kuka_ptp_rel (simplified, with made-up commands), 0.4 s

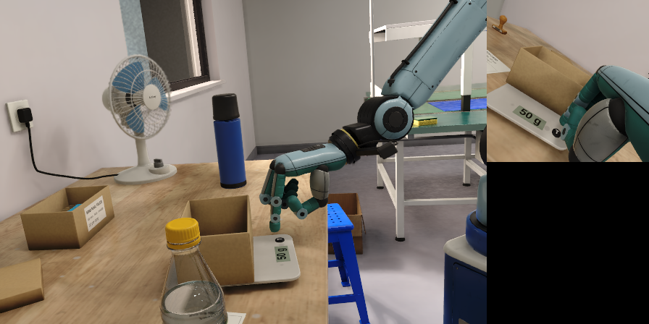R joints -77 -46 72 110 7 -17 1, 347 500 776, 4 42 -91, 32 86 41, 0, tips 26 52 96, 19 64 150, 7 52 89, -12 48 79, -26 46 71. Camera -254 818 1062, 89 -38 -24, -42 -90 -10

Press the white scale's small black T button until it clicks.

PTP_REL {A1 0.01, A2 0.26, A3 0.58, A4 -0.10, A5 -0.32, A6 -0.72, A7 0.32}
